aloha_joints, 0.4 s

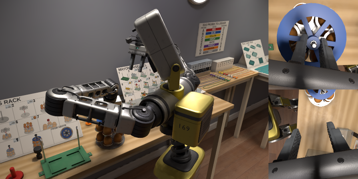R joints 114 42 -63 111 -52 101 -3, 304 -98 1274, 2 34 -94, 100 -4 0, 51. L joints 107 36 -101 129 -96 72 62, 361 61 1039, 26 -17 -95, -54 -84 0, 23. Torso joints 457. Base. Camera -304 738 1617, 54 -73 -41, -80 -59 0
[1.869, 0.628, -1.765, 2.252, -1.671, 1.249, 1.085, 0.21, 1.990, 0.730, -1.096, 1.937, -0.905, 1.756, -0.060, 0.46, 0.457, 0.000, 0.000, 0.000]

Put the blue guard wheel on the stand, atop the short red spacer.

[1.866, 0.627, -1.767, 2.253, -1.676, 1.248, 1.087, 0.36, 1.989, 0.730, -1.097, 1.937, -0.905, 1.756, -0.061, 0.46, 0.457, 0.000, 0.000, 0.000]
